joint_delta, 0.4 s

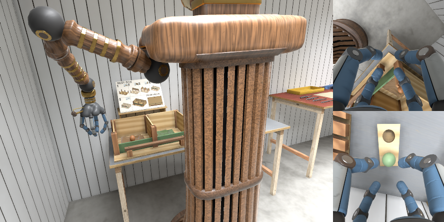R joints 30 80 -102 54 89 -74 -35, 861 -292 131, 0 0 -100, 49 87 0, 63, tips 0 -41 179, 41 0 179, 0 41 179, -42 0 179. L joints 107 118 -118 133 95 -51 -79, 323 583 269, 0 0 -100, 11 99 0, 44, tips 0 32 179, 31 0 179, 0 -32 179, -31 0 179. Torso joints 396. Base. Camera -782 474 683, 91 -28 -30, -31 -95 -7

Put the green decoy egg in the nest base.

R498494500494496504498501t500500500i500500500m500500500r500500500 L500500500500500500500501t500500500i500500500m500500500r500500500 B500500500
